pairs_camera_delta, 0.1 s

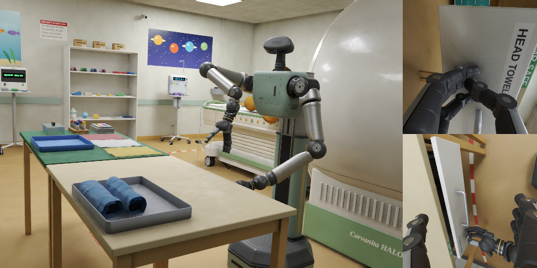R 87 63 1964, -39 92 -9, 75 37 54, 126, tips 0 -75 145, 23 74 147, 0 74 147, -23 74 147. L 108 299 1722, -84 19 -51, -9 -97 -22, 0, tips 0 0 141, 23 5 142, 0 -10 147, -23 7 141. Base. Camera 1233, 5 -99 -15

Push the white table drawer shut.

R: position x=+0 y=+1 z=+0 grip=-1 thumb thumb_x=+0 thumb_y=+0 thumb_z=+0 index index_x=+0 index_y=+0 index_z=+0 middle middle_x=+0 middle_y=+0 middle_z=+0 ring ring_x=+0 ring_y=+1 ring_z=+0 | L: position x=-18 y=+1 z=-11 rotation rx=-0.1 ry=+0.0 rz=+0.4 thumb thumb_x=+0 thumb_y=-16 thumb_z=-9 index index_x=+0 index_y=+1 index_z=-1 middle middle_x=+0 middle_y=+16 middle_z=-6 ring ring_x=+0 ring_y=+1 ring_z=-1 | base forward=+0 left=+0 turn_left=+0.0
